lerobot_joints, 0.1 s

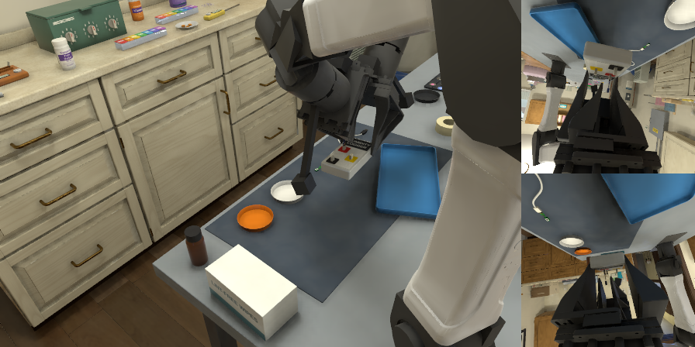R joints 45 5 113 28 60 -35, 292 21 95, 0 70 -71, -100 0 0, 49. L joints 30 -5 118 36 47 -48, 305 51 124, -1 -78 -63, 100 -1 -1, 18. Camera 48 559 464, 53 -62 -58, -79 -60 -9
{"right_j1.pos": 45.0, "right_j2.pos": 4.7, "right_j3.pos": 112.8, "right_j4.pos": 27.7, "right_j5.pos": 60.3, "right_j6.pos": -35.5, "right_grip.pos": 66, "left_j1.pos": 30.2, "left_j2.pos": -4.8, "left_j3.pos": 117.5, "left_j4.pos": 36.0, "left_j5.pos": 47.3, "left_j6.pos": -47.8, "left_grip.pos": 24}

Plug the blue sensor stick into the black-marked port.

{"right_j1.pos": 44.9, "right_j2.pos": 4.7, "right_j3.pos": 112.8, "right_j4.pos": 27.8, "right_j5.pos": 60.3, "right_j6.pos": -35.5, "right_grip.pos": 53, "left_j1.pos": 30.2, "left_j2.pos": -4.5, "left_j3.pos": 117.3, "left_j4.pos": 36.1, "left_j5.pos": 47.0, "left_j6.pos": -48.0, "left_grip.pos": 24}
